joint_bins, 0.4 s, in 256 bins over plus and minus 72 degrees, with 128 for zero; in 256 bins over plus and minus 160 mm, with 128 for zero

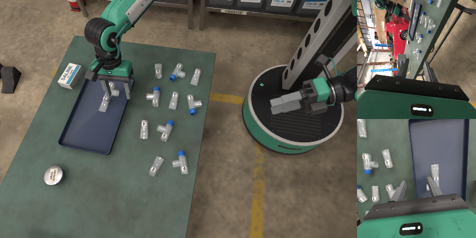R joints 28 86 -35 63 -81 68 -31, 485 -822 78, 28 2 -96, 6 -100 0, 58. L joints 53 -5 -74 93 -150 40 -69, 489 -346 151, 29 -89 -34, -10 33 -94, 41. Torso joints 649. Camera 831 -527 732, -40 -12 -91, -19 98 -4

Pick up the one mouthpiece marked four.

154 107 126 131 93 163 139 135 128 128 128 128 128 128 128 95 128
